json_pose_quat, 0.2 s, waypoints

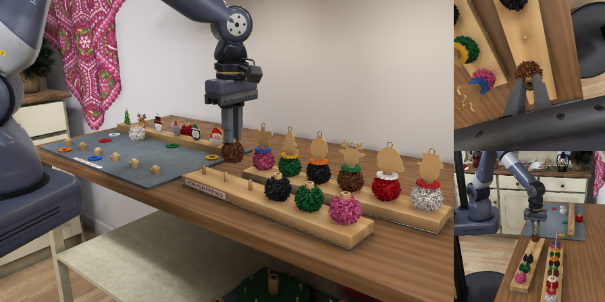R 362 -331 132, 0 1 -100, -95 31 0, 14. Base. Camera -386 -686 348, 86 42 -29, 43 -90 -3
{"arm": {"position": [0.362, -0.331, 0.132], "rotation": [0.004, -0.589, 0.808, 0.005], "gripper": 0.014}, "base": [0.000, 0.000, 0.000]}

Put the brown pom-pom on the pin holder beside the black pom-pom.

{"arm": {"position": [0.354, -0.354, 0.125], "rotation": [0.003, -0.581, 0.814, 0.005]}}
